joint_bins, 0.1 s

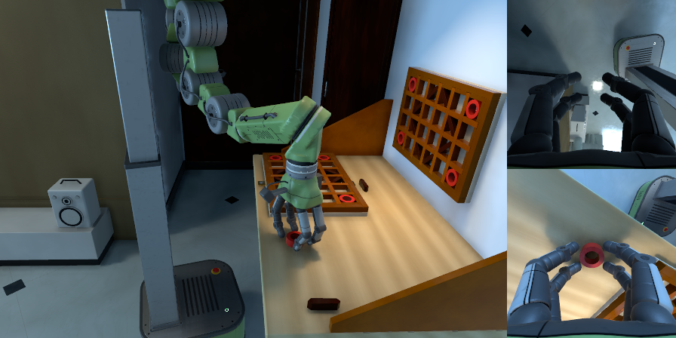R joints 75 -5 70 43 128 137 -52, 198 -636 19, 0 0 -100, -26 97 0, 35, tips 18 -26 146, 18 25 147, -18 26 147, -18 -25 146. L joints 67 -45 86 76 71 -160 84, 204 479 58, 1 0 -100, -18 -98 0, 30, tips 18 23 147, 18 -23 147, -18 -23 147, -18 23 147. Torso joints 831. Base. Camera -60 -1153 445, 27 86 -43, 96 -29 1

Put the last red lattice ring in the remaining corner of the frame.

128 128 128 128 128 128 128 55 128 130 128 128 126 128 128 126 128 128 130 128 128 128 128 128 128 128 128 60 128 128 128 128 128 128 128 128 128 128 128 128 128 128 128 128
